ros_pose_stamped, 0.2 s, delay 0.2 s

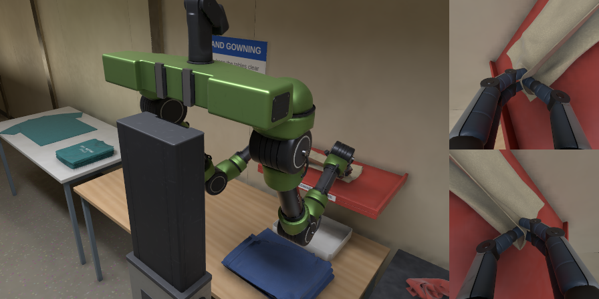R 722 -173 408, 87 -4 -50, 38 -60 71, 0, tips 0 -6 144, 12 0 147, -12 1 146. L 732 60 409, 87 -4 -50, -43 -56 -71, 0, tips 0 5 145, 12 -3 146, -12 -2 147. Base. Camera -573 -606 1107, 69 59 -43, 66 -76 1
right_pose: {position: {x: 0.7220, y: -0.1728, z: 0.4082}, orientation: {x: 0.778, y: 0.378, z: 0.439, w: 0.242}}
right_gripper: {position: 0.0000}
right_thumb: {thumb_x: 0.0000, thumb_y: -0.0056, thumb_z: 0.1440}
right_index: {index_x: 0.0115, index_y: 0.0002, index_z: 0.1466}
right_middle: {middle_x: -0.0115, middle_y: 0.0007, middle_z: 0.1462}
left_pose: {position: {x: 0.7325, y: 0.0604, z: 0.4086}, orientation: {x: -0.760, y: 0.416, z: -0.449, w: 0.220}}
left_gripper: {position: 0.0000}
left_thumb: {thumb_x: 0.0000, thumb_y: 0.0046, thumb_z: 0.1449}
left_index: {index_x: 0.0115, index_y: -0.0030, index_z: 0.1463}
left_middle: {middle_x: -0.0115, middle_y: -0.0024, middle_z: 0.1470}
base: {forward: 0.0000, left: 0.0000, turn_left: 0.000}

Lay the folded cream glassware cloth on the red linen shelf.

right_pose: {position: {x: 0.7220, y: -0.1730, z: 0.4082}, orientation: {x: 0.778, y: 0.378, z: 0.439, w: 0.242}}
right_gripper: {position: 0.0067}
right_thumb: {thumb_x: 0.0000, thumb_y: -0.0177, thumb_z: 0.1450}
right_index: {index_x: 0.0115, index_y: 0.0174, index_z: 0.1466}
right_middle: {middle_x: -0.0115, middle_y: 0.0148, middle_z: 0.1462}
left_pose: {position: {x: 0.7328, y: 0.0611, z: 0.4088}, orientation: {x: -0.760, y: 0.416, z: -0.449, w: 0.220}}
left_gripper: {position: 0.0068}
left_thumb: {thumb_x: 0.0000, thumb_y: 0.0177, thumb_z: 0.1448}
left_index: {index_x: 0.0115, index_y: -0.0170, index_z: 0.1462}
left_middle: {middle_x: -0.0115, middle_y: -0.0166, middle_z: 0.1460}
base: {forward: -0.0001, left: 0.0001, turn_left: 0.000}
